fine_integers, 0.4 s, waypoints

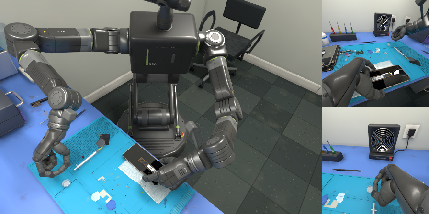R 644 -337 43, 47 33 -82, 56 -83 0, 0, tips 17 39 107, 20 49 107, 7 45 64, -10 42 58, -22 41 52. L 622 -58 15, -44 -47 -77, -70 71 -3, 46, tips 16 -5 125, 16 -87 125, 6 -45 64, -10 -42 58, -21 -41 53. Camera 946 -108 655, -68 11 -72, 7 99 8
64382,-33723,4338,-27075,-8316,-8566,0,1706,3908,10690,1969,4919,10749,672,4453,6422,-1044,4243,5761,-2154,4082,5202,62238,-5783,1496,9299,-22979,3719,4556,1597,-526,12458,1566,-8689,12536,633,-4476,6444,-1041,-4194,5757,-2143,-4084,5253

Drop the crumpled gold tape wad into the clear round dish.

65411,-32851,3305,-27076,-8316,-8578,21,1809,4380,10464,2036,4509,10515,668,4454,6410,-1062,4260,5748,-2112,4084,5185,62229,-5785,1417,9304,-22981,3704,3019,1544,-1224,12470,1552,-8095,12551,634,-4478,6434,-1065,-4220,5719,-2095,-4080,5254
